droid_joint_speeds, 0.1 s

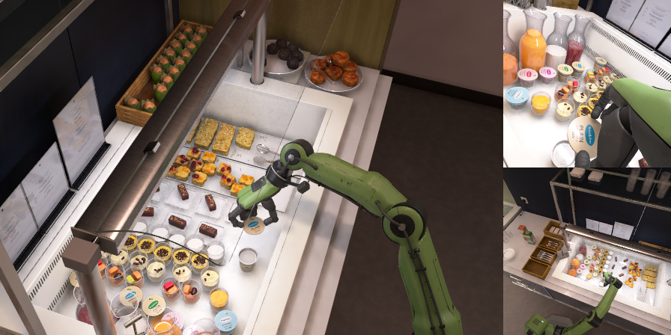R joints -25 144 55 72 141, 552 -393 161, -8 21 -98, 94 33 -1, 31, tips 15 15 108, 16 79 109, 6 45 64, -10 42 58. Torso joints 142. Camera 469 440 1283, 8 -67 -73, -98 -17 5

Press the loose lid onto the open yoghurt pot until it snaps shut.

[-0.05, -0.07, 0.19, -0.21, -0.12, 0.83, 0.000, 0.000, 0.000, 0.000, 0.000, 0.000, 0.000, 0.000, 0.000, 0.000, 0.000, 0.000, 0.000]
